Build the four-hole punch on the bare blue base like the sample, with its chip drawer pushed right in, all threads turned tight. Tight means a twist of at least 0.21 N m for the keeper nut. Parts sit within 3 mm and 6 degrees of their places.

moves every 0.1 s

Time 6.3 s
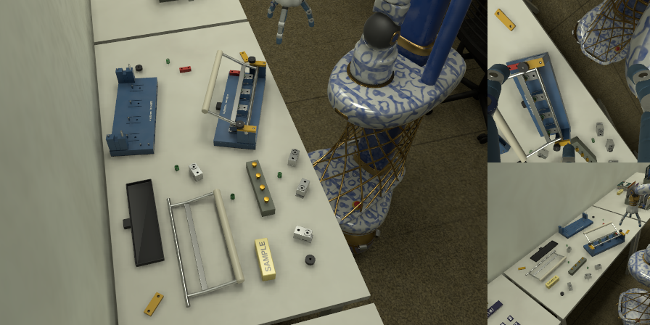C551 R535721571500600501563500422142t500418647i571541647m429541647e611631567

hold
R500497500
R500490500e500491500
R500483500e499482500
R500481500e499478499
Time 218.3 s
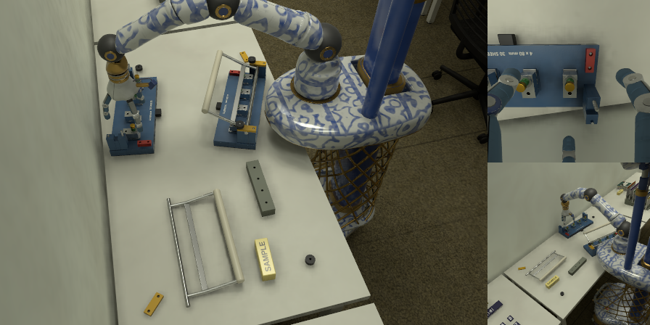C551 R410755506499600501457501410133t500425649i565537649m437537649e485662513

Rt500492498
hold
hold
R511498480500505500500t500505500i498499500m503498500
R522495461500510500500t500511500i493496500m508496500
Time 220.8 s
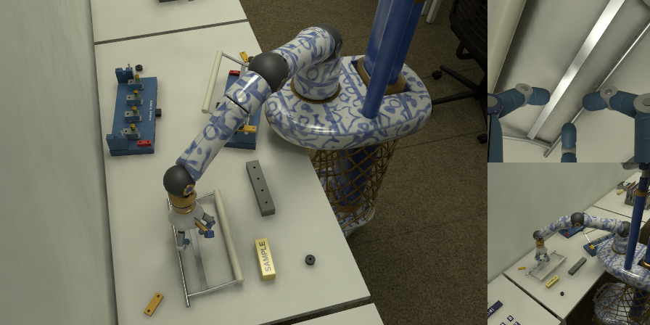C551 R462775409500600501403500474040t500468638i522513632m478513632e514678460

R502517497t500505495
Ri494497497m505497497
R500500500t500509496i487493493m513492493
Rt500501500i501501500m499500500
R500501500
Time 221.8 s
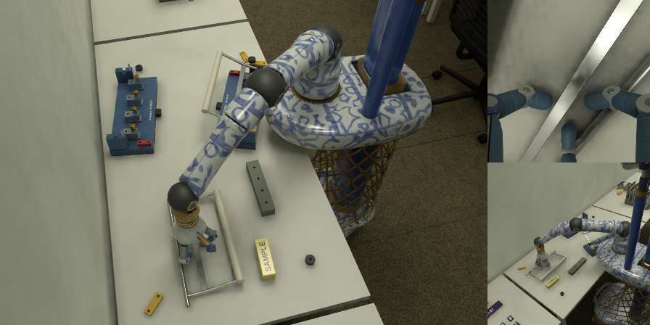C551 R463789406500600500403500476040t500472632i524514632m476514632e512687458

hold
hold
Rt500506501i496498501m504498501
Rt500512501i491495501m509495501
Rt500512500i490494500m510495500
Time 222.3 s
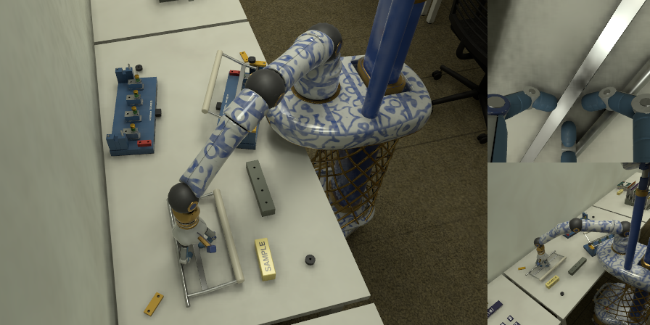C551 R463789406500600500403500476028t500479633i519511633m481511633e512687458

R500501500t500499499i499499499m501500499
Rt500499498i499499497m501499497
Rt500501496i496497494m504497494
R500497500t500504497i493496495m507496495
R500493500t500507497i492495496m508495496
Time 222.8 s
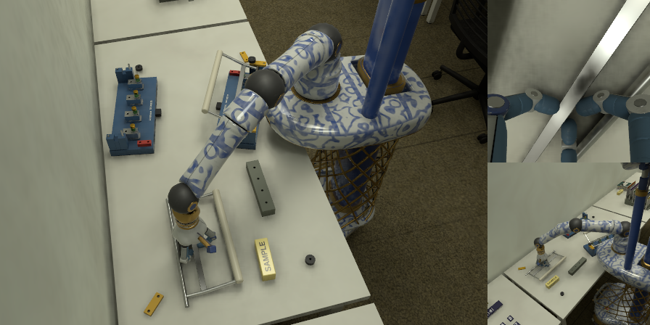C551 R463789406500600500403500476020t500481630i515509630m485509629e512687458

R500487500t500505499i495497498m505497498
R500482500t500502501i499499500m501498500
R500482500t500500501m501498499
R500489500t500500501
Rt500502500i498497499m503497498
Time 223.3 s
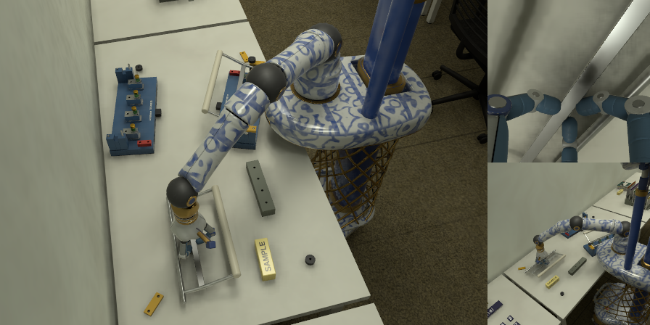C551 R463783406500600500403500476019t500482631i514510631m486510632e513683459

R500497500
Rt500503500i497497498
hold
R499496504
R492490519
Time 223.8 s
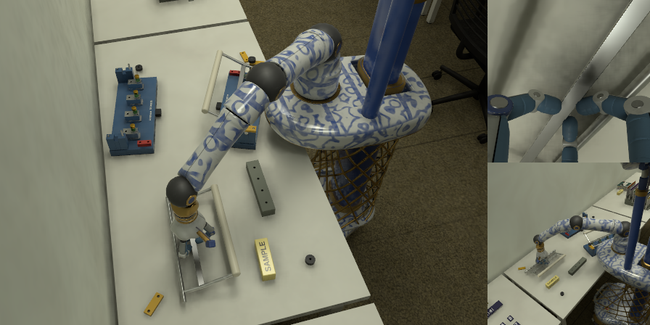C551 R462783407500600500403500476019t500482631i514510632m486510633e513682459

R484483535501501499500
R481480544501502499500
R480480545501502499500
R481480544
R481480543501501499500
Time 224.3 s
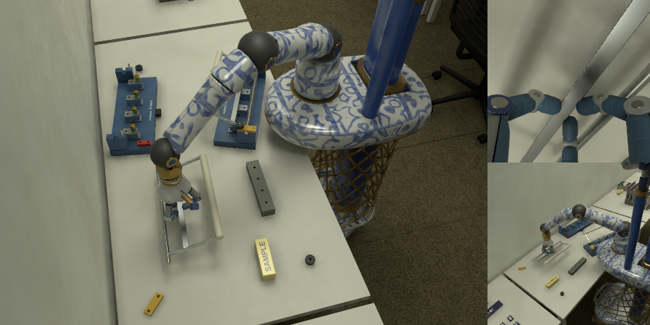C551 R452773431502600501402502478019t500482631i514510632m486510633e508668469

R481480543501502499500
R481480543501502499500
R480479544501501499500e493486518
R480480544501501499500
R481481544501502499500
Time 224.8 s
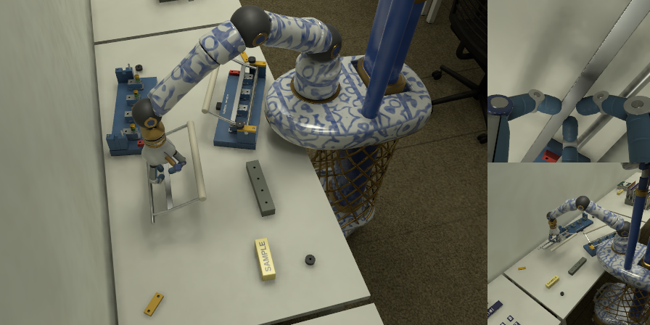C551 R441763455504600501402504481019t500483631i514510632m486510633e503659481

R481481544502502499500
R480483544
R479486545501501499500
R480488545501502499500
R480490545501502499500
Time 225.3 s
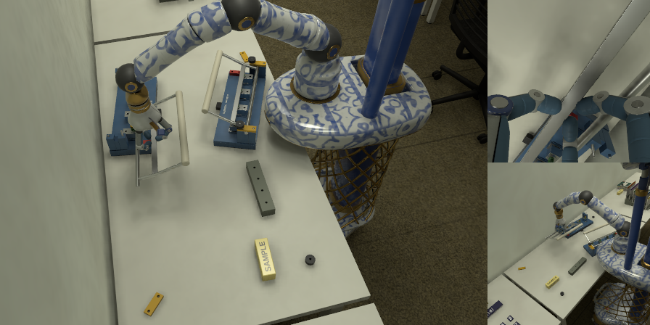C551 R430756480507600503401507485019t500483631i514510632m486510633e498656493

R480492546501502499500
R479493547
R479494546501501499500
R480495546501502499500
R480496546501502500500
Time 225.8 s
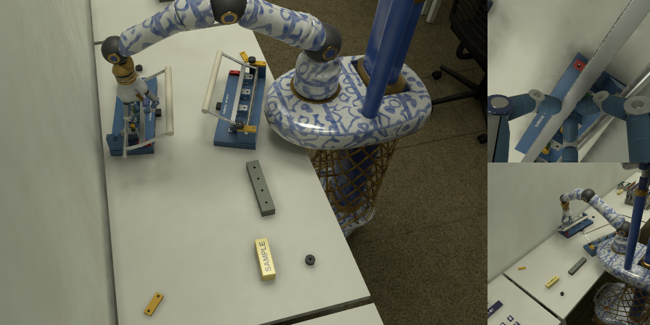C551 R420754504509599504401510487019t500483631i514510632m486510633e489660505

R480496546501502500500
R480497544501502499500
R480500543
R483506537501501500500
R487512529
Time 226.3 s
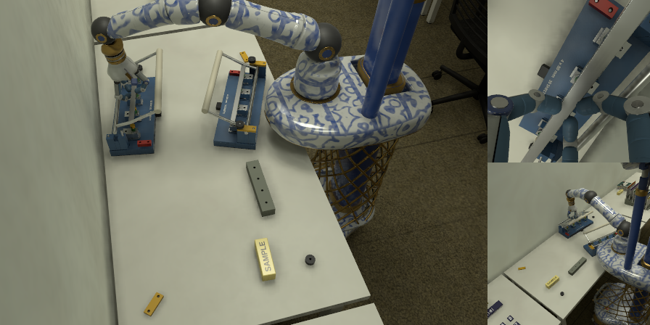C551 R409756529512599505401512491019t500483631i514510632m486510633e480670518

R491518519501501500500
R495521511
R499513504
R500503500
hold
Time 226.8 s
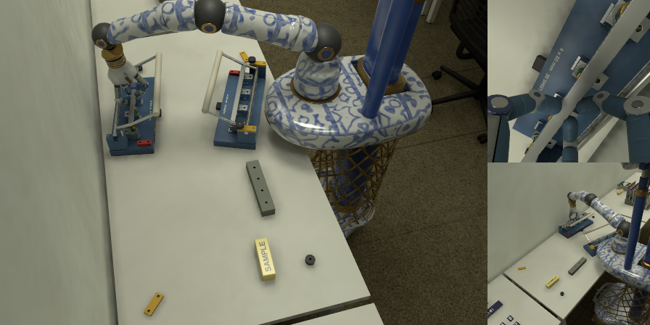C551 R407763533512599505401512491019t500483631i514510632m486510633e477678521

R500497500
hold
hold
hold
R501496500
hold
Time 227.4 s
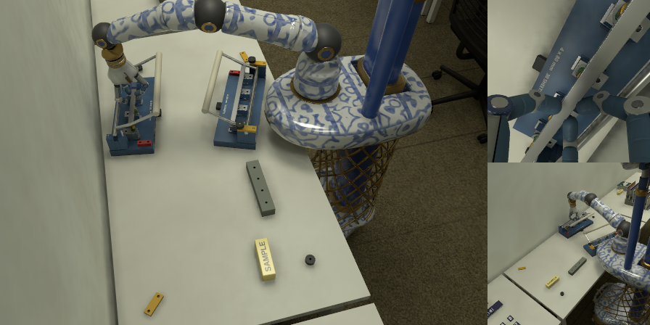C551 R407763534512599505401512491019t500483631i514510632m486510633e477677521

hold
R500498500
hold
R500499500
R500502499501500500500
R499504499502500499500
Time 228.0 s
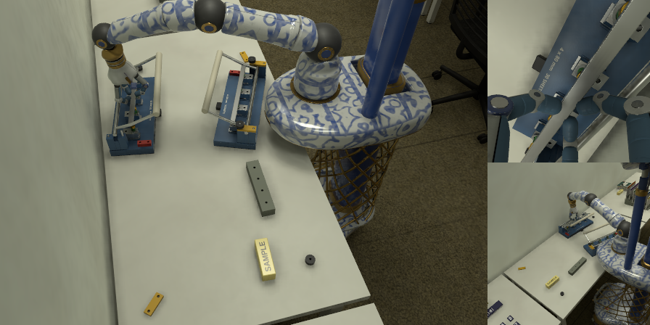C551 R407764533512599506401513491019t500483631i514510632m486510633e477678521

R499505499502500499500
R500505500501500499500
R500503500
R500503500500500499500
R500503500
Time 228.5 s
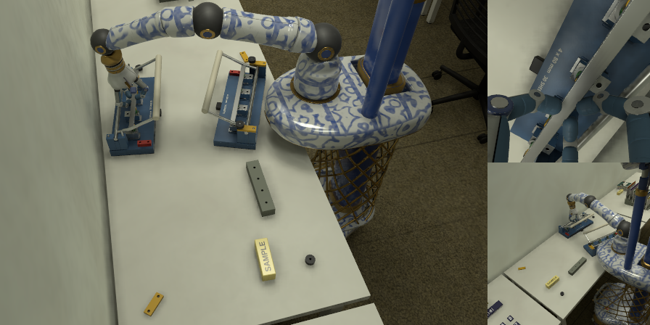C551 R406767533514599507401515492019t500483631i514510632m486510633e475683521

R500502501
R500499500500500500500
R500498500t500503499i496496497m504496496
hold
hold
R501500500t500502500i498496498m503496497
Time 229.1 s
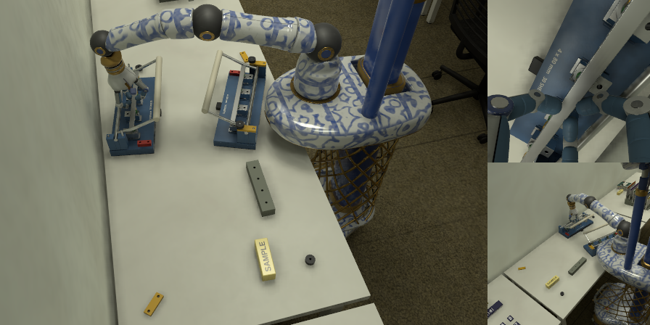C551 R406768533515599507402516492018t500483632i513510632m486510633e475684521

Rt500498500i502499499m499499498
Rt500494501i507502500m494501499
Rt500492501i508503500m492502499
R500499500i508503501m492502500
hold
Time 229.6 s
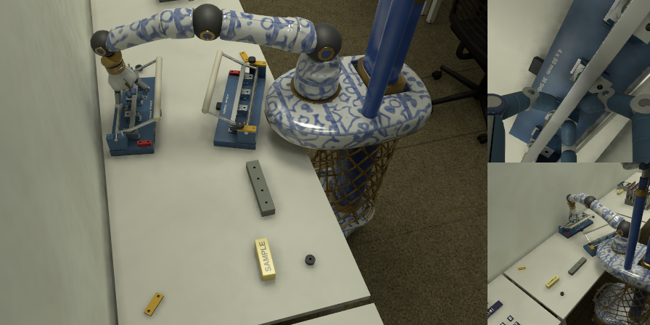C551 R407768533515599507402516492032t500476632i520512632m479512632e475684521

Ri502500500m499501500
hold
R500495500i499499500
R500487500i499500500
R500481500
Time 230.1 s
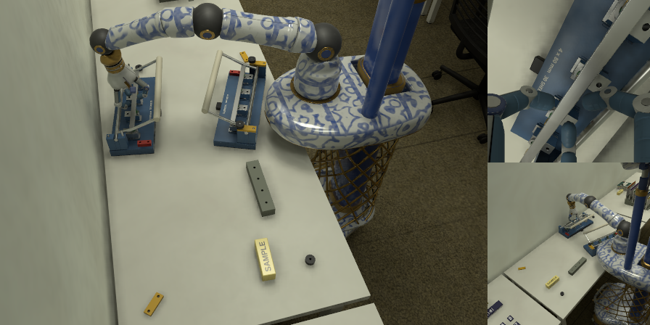C551 R406766533515599507402516492035t500474632i522512633m478513633e475683521

R501480500
R500485500
R500493500500500499500
hold
hold
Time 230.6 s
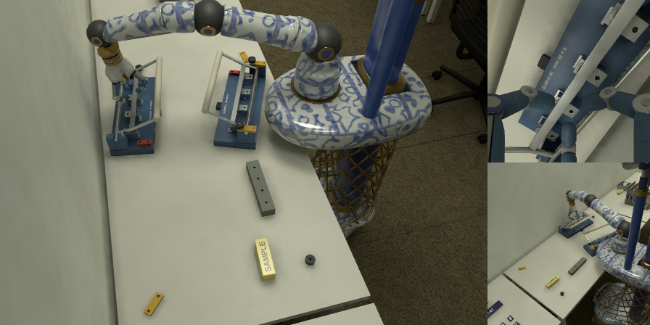C551 R406760533516598507402516492035t500475632i522513633m478513632e476680521

hold
hold
hold
R500501500
hold
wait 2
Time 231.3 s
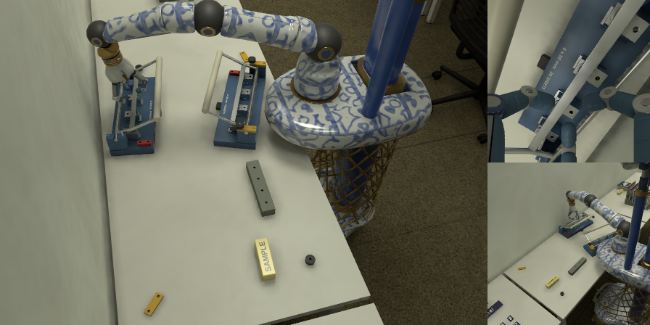C551 R406760533516598507402516492035t500475632i522513633m478513632e476681521

R505479505t500494500i505503500m495503500
R512460511500499501500
R520459517e518457499
R525469522499498501500t500499500e521459500
R530479526499497501500e524459505
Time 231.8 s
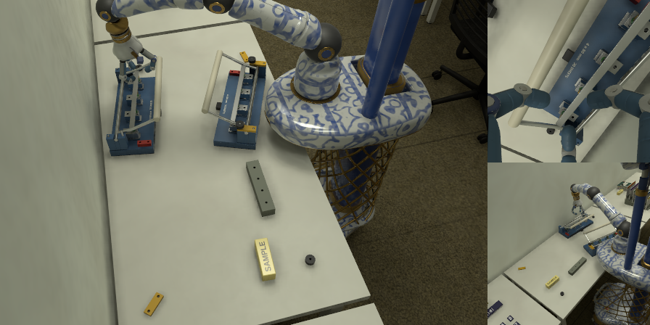C551 R416743542513599507402514489046t500469632i526515633m473516633e484663522

R536486531499498501500e525462508
R539492534499498501500
R539496535499497501500
R539498535499497501500
R540500536499497501500
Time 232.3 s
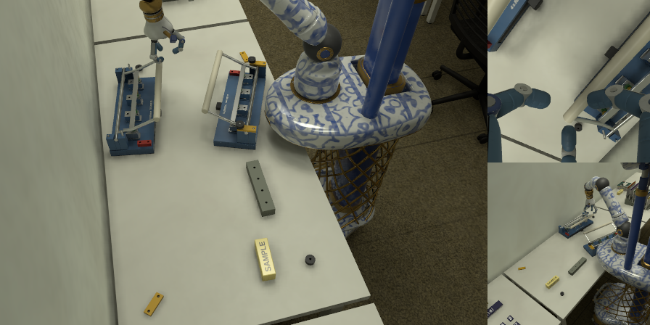C551 R435740559510599505402511484046t500469632i527516633m473516633e498644528

R540501535499497501500
R540501535499498501500
R539500535499498501500
R539500536500497501500
R540501536500497502500
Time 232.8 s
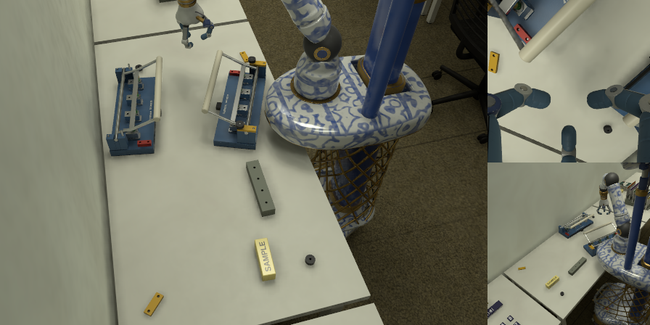C551 R460741580506600503403506478046t500469632i527516633m473516633e510635536

R539501535499497502500
R539501535499498501500
R538504535499498501500
R536510532499497501500
R532518529500498501500
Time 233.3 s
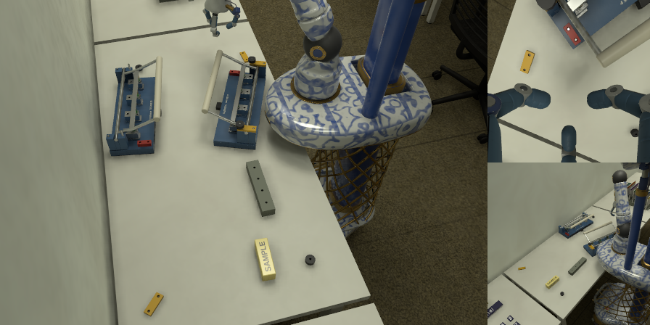C551 R481745599502600501404503473046t500469632i527516633m473516633e519632546

R528527525500498501500
R525535522500498501500
R523540520
R520543518500499501500
R517543516
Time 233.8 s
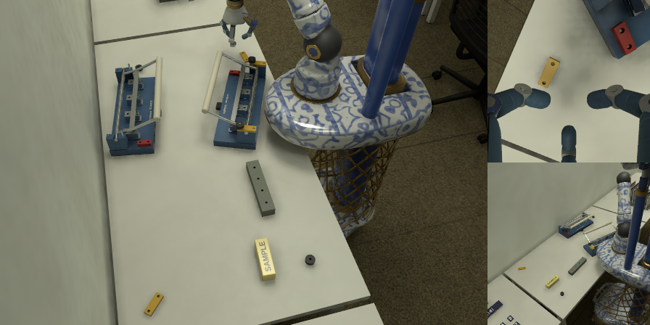C551 R494766610501600500405501470046t500469632i527516633m473516633e515640561

R515542514500499501500
R511539510
R508534506
R504519503
hold
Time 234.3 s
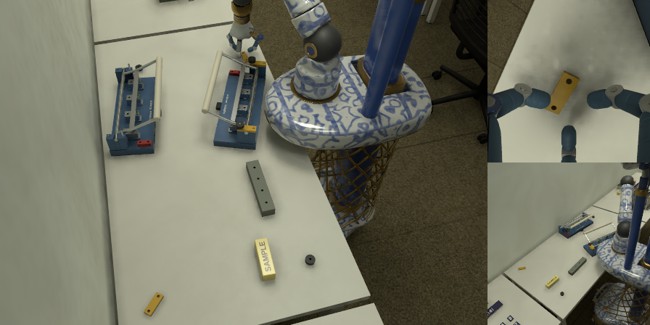C551 R498783614500600500405500469046t500469632i527516633m473516633e513650574

hold
hold
R502506498500498500500
R503513497500497500500
R503515498500497500500
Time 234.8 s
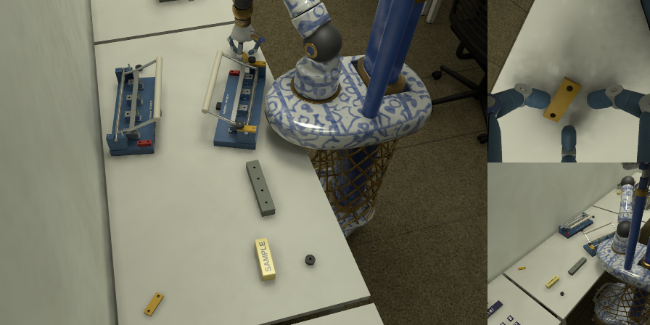C551 R499786613500600500406500467046t500469632i527516633m473516633e513652576

R501513498
R501507499
hold
R500500500
hold
Rt500501500i498498500m502499500
Rt500503500i496497500m504497500
Rt500503500
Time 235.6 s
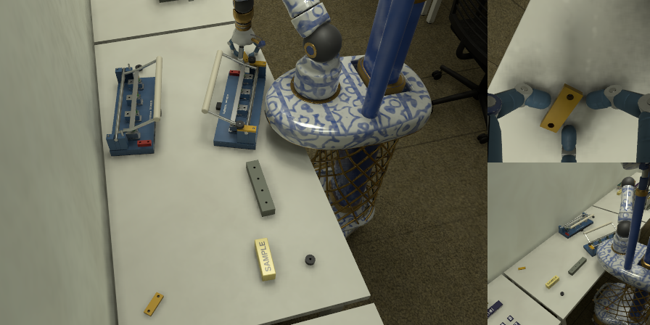C551 R499789613500600500406500466043t500470632i525514632m475515632e512654578

Rt500505500i496498500m504498500
Rt500505500i496498500m504498500
Ri496498500m504498500
Rt500503500i496498500m504498500
Rt500498500i498499500m504498500
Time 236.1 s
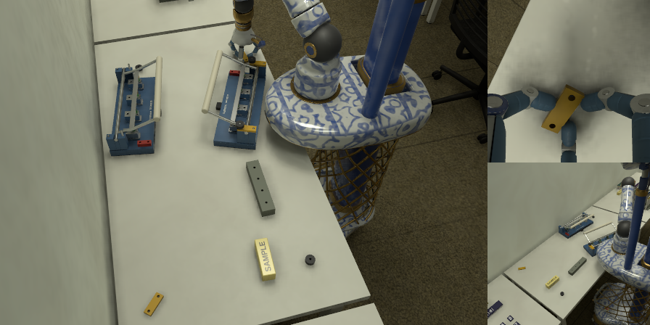C551 R499789613500600500406500466031t500476633i520512633m480512633e512654578

Ri501500500m504497500
Rm504497500
Rt500502499i498499499m501499499
Rt500505499i495497498m502498498
Rt500506498i492496496m505497496
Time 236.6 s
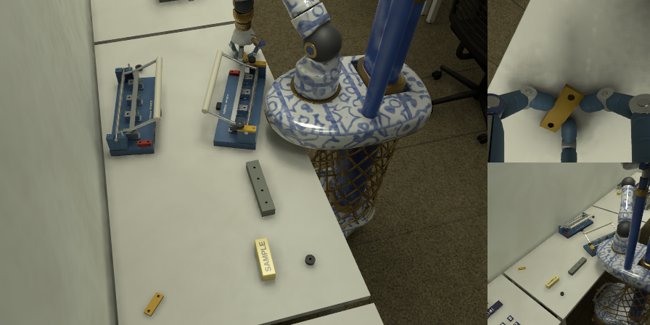C551 R499789613500600500406500466028t500474632i519511632m484510632e512654578

hold
R500499500t500506498i495496498m505496497
R500495500i498496499e498497495
R500491500m502496499
R500486500t500506497m501495499
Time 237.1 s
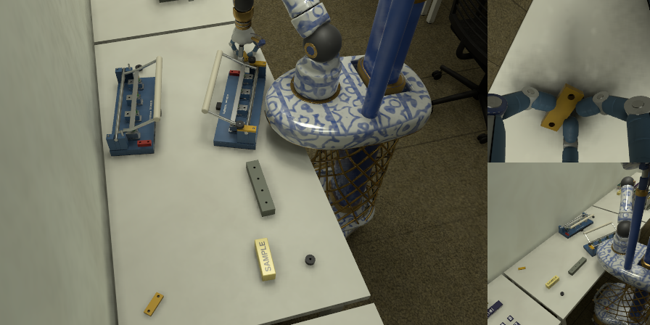C551 R499787613500600500406500466022t500476633i513510631m488510631e512653576

R500484500
R500490500
R500497500
hold
hold
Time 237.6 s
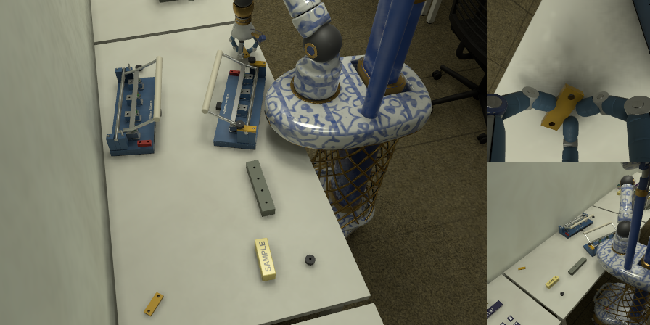C551 R499783613500600500406500466021t500476633i513510631m488510631e513650574

Ri500496499m500494498 B500497500
B500488500
B500477500
B499468500
B499464500
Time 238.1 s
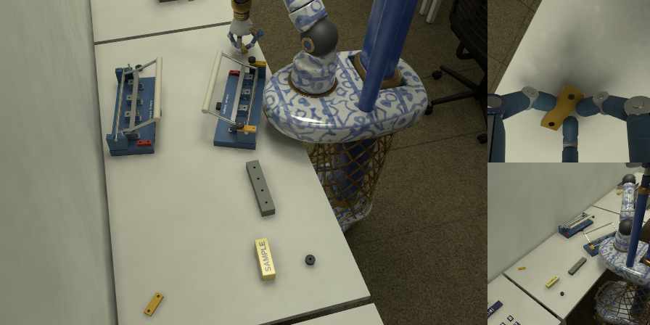C551 R498783620500600500406500466022t500476633i513510631m488510631e511650583

Rt500507496i501496500m499494499 B500465500
B500471500
B500481500
hold
hold
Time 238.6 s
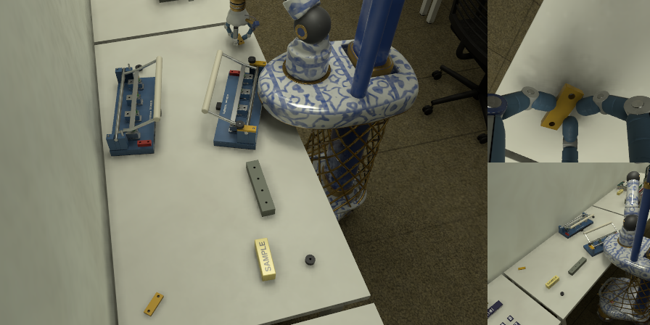C551 R494783635500600499406500466022t500476633i514510632m487510632e508650595

hold
hold
hold
hold
R483491490501509500500i501495499m500494498
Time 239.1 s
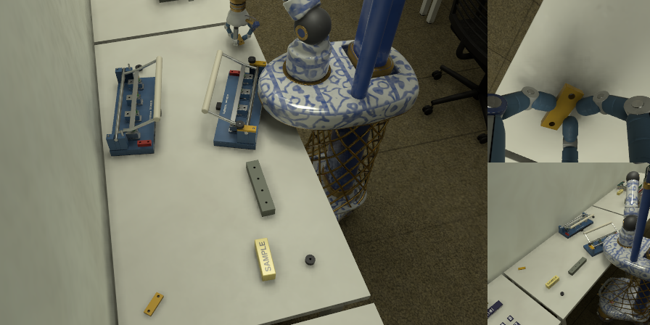C551 R494783634500600500406500466022t500476633i514510632m487510632e508650595

R465483480501518500500
R458481475501520500500
R459482477501520500500
R460481477501521500500
R459481476501521500500
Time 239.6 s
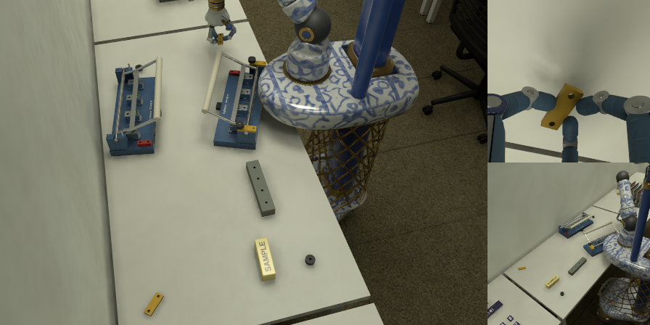C551 R475774624500600502400500498022t500476633i514510632m487510632e497647576

R459481477502521500500
R460481477502521500500
R460481477501521501500
R460482477501520501500e488507470
R460482477501520501500
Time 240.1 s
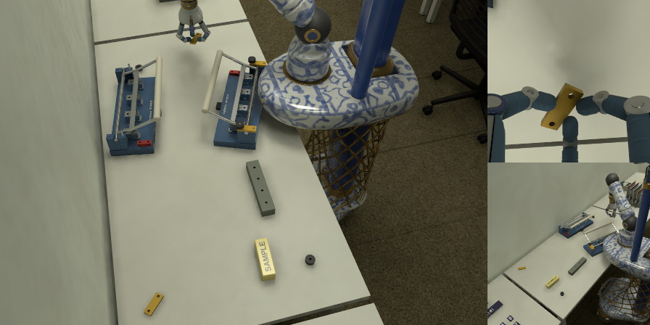C551 R453763611501600505407499538022t500476633i514510632m487510632e490648558

R458481476502521501500
R459481478502521501500
R460482477501521502500
R460484477501521502500
R460486477502520502500
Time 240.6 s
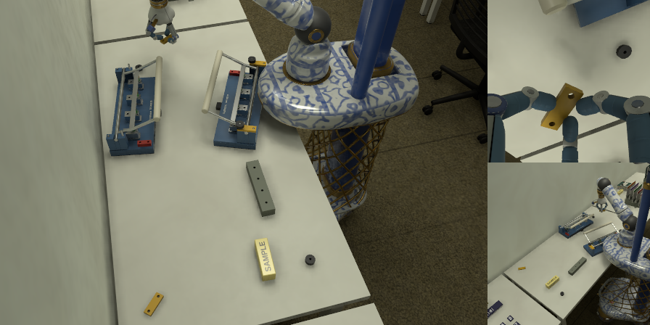C551 R430753598502600508430496571022t500476633i514510632m487510632e484655545

R459491477502520502500
R458497476501521502500
R458504477501522502500
R459509477502521502500
R461513479502520503500
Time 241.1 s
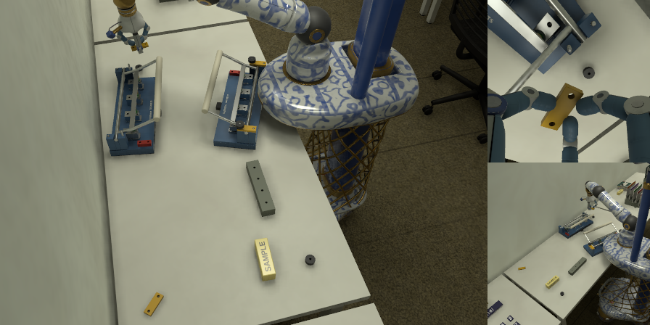C551 R404752583503599511467490594022t500476633i514510632m487510632e474672542

R465516481501518503500
R472518486501514502500
R479518490500510502500
R489511495500505502500
R497504500500502501500
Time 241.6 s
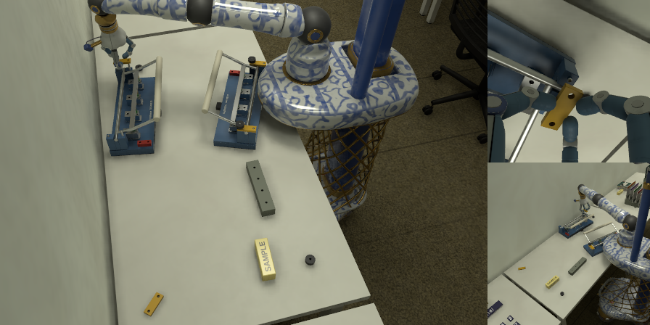C551 R391760576503599513490488599022t500476633i514510632m487510632e468692549

hold
hold
hold
R500499500
R500500500501500501500
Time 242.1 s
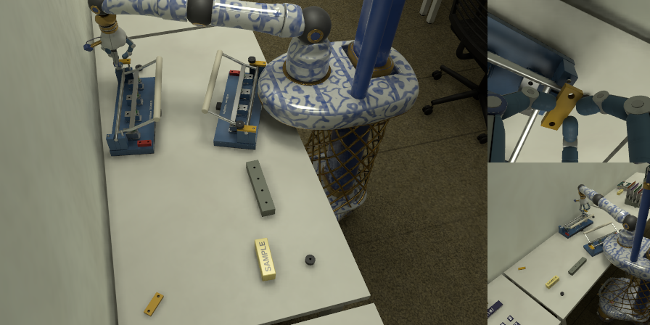C551 R391760576503599513491488599022t500476633i514510632m487510632e468692549

R500502500502500503500
R500503499502499504500
R500503500502499502500
R500504500502500501500
R500504500
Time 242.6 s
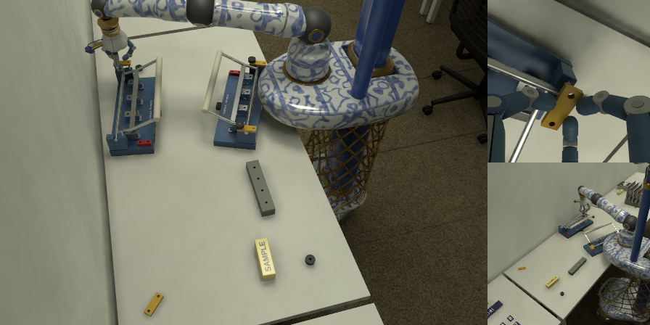C551 R390763576498599516491484598022t500476633i514510632m487510632e469688543

R500502500
R500501500
hold
hold
hold
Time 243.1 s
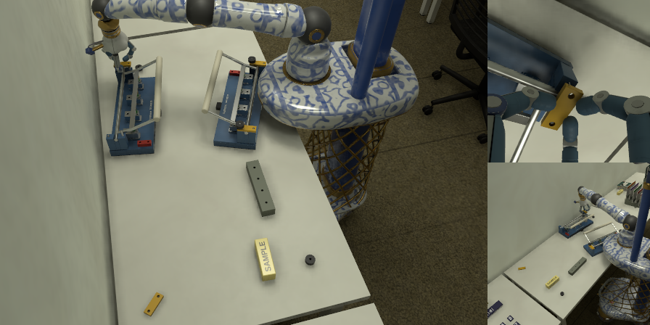C551 R390763576498599516491484598022t500476633i514510632m487510632e469689543

R500504500
R500508500
R500508500
R501507500
R501506500
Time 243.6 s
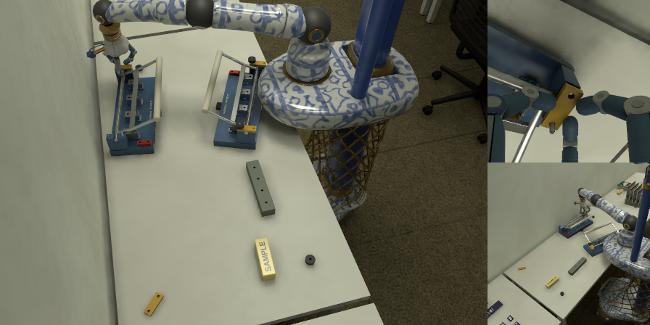C551 R391767576498599516491484598022t500476633i514510632m487510632e469690543

R500504500
R500502500
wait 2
Rt500503498i501497499m500497499
Rt500501500i499500500m501500500
Rt500499500i501501500m499501500
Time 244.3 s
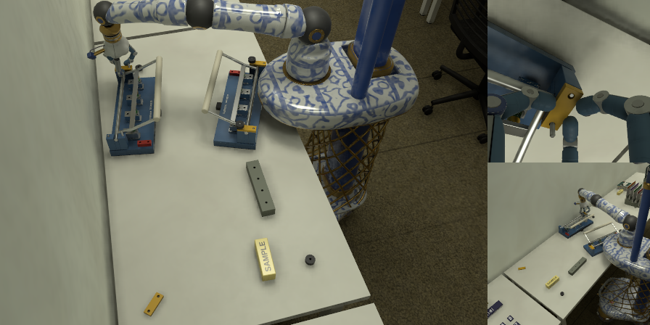C551 R391768576498599516491484598023t500475633i514510632m487510632e468691543

Rt500498500i502501500m498501500
Rt500497500i503501500m497501500
Rt500496500i503501500m496501500
Rt500491502i509504501m490505501
Rm491504501
Rt500493502m493503501
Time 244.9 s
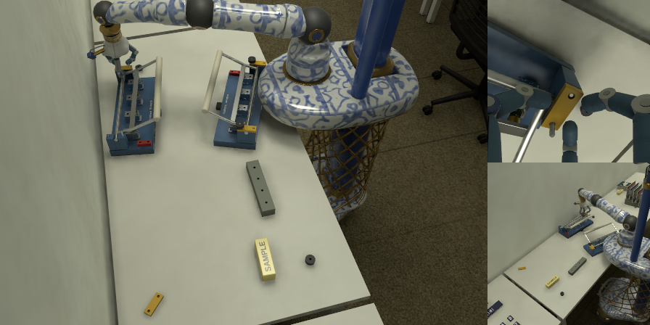C551 R391768576498599516491484598035t500470632i520513632m481513632e468691543

Rt500495501i503501500m496501500
R500497500
R500489500i501500500
R500482500t500502500
R500480500t500505499
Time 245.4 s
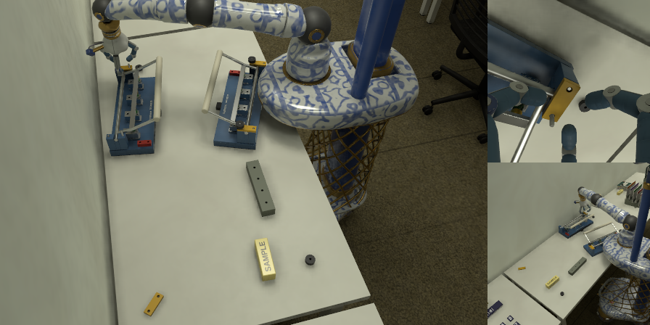C551 R391763576498599516491484598046t500465634i525514633m475515632e469688543

R500484500t500506499
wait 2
R500500500
hold
Rt500498502i502501502m498501502
Rt500487510i512507510m488506510
